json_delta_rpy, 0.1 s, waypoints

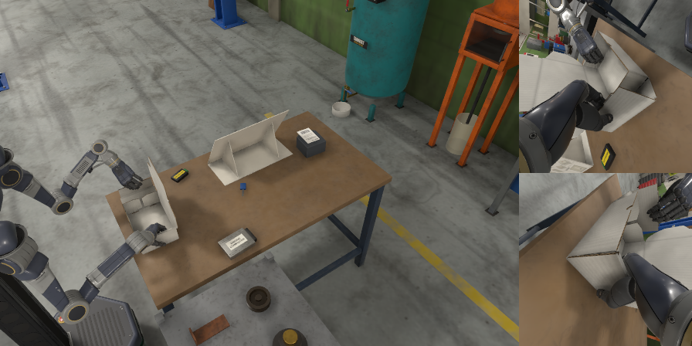R 512 -77 820, 51 -3 -86, 4 100 -1, 4, tips 16 32 124, 21 51 124, 5 50 125, -13 51 121, -28 49 109. L 503 210 917, 43 7 -90, 0 100 7, 0, tips 14 -37 125, 20 -50 124, 5 -53 124, -13 -55 123, -29 -54 110. Base. Camera 419 -1184 2186, 34 64 -69, 86 -50 -4

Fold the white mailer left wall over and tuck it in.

{"right": {"position": {"x": -0.8, "y": 0.2, "z": -6.2}, "rotation": {"roll": 0.9, "pitch": 0.3, "yaw": 0.0}, "grip": 0.00, "thumb": {"thumb_x": 2.4, "thumb_y": 28.0, "thumb_z": -11.9}, "index": {"index_x": -0.1, "index_y": -2.3, "index_z": -0.7}, "middle": {"middle_x": 0.0, "middle_y": -10.0, "middle_z": -5.7}, "ring": {"ring_x": 1.3, "ring_y": -2.9, "ring_z": -1.2}, "little": {"little_x": 1.8, "little_y": -3.0, "little_z": -1.3}}, "left": {"position": {"x": 1.3, "y": -13.3, "z": 4.1}, "rotation": {"roll": 0.1, "pitch": 0.0, "yaw": 0.5}, "thumb": {"thumb_x": 3.6, "thumb_y": -23.6, "thumb_z": -9.5}, "index": {"index_x": -0.3, "index_y": 6.2, "index_z": -2.8}, "middle": {"middle_x": -0.6, "middle_y": 3.0, "middle_z": -1.5}, "ring": {"ring_x": 1.0, "ring_y": 6.8, "ring_z": -3.0}, "little": {"little_x": 1.1, "little_y": 2.9, "little_z": -0.3}}, "base": {"forward": 0.0, "left": -0.7, "turn_left": 0.0}}
